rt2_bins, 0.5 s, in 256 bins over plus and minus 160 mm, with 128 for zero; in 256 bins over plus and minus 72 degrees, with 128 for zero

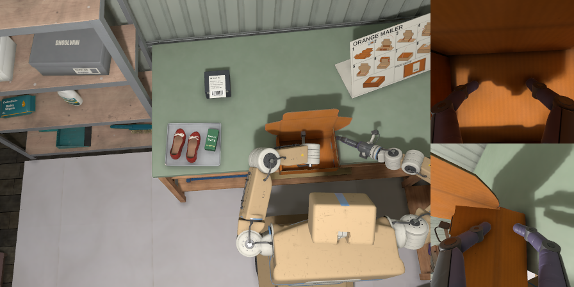R 462 -151 866, 56 68 -47, -1 -56 -83, 36, tips 0 -27 146, 0 25 146. L 448 26 798, 35 0 -94, -1 -100 0, 76, tips 0 46 146, 0 -46 146. Base. Camera -107 270 2620, 32 7 -94, -5 -99 -9

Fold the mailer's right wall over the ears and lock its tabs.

0 131 148 114 94 125 126 179 128 128 128 128 128 128 128 128 128 128 128 128 109 128 130 128 128 126 128 128 128 128
